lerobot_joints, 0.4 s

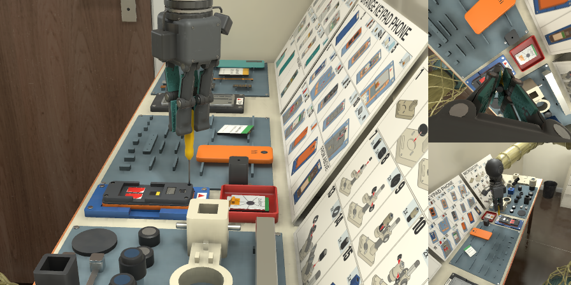R joints 96 44 77 117 -89 -81 34, 639 -116 127, -2 0 -100, 62 -79 -1, 6. Torso joints 676. Base. Camera 726 -852 404, -7 92 -39, 100 7 0
{"j1.pos": 96.5, "j2.pos": 44.1, "j3.pos": 77.3, "j4.pos": 117.3, "j5.pos": -88.6, "j6.pos": -80.7, "j7.pos": 34.3, "grip.pos": 6, "t1.pos": 676.0, "forward.pos": 0.0, "left.pos": 0.0, "turn_left.pos": 0.0}

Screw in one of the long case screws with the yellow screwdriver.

{"j1.pos": 96.5, "j2.pos": 44.0, "j3.pos": 77.0, "j4.pos": 117.4, "j5.pos": -89.0, "j6.pos": -80.8, "j7.pos": -12.0, "grip.pos": 0, "t1.pos": 678.1, "forward.pos": -0.1, "left.pos": 0.0, "turn_left.pos": 0.0}
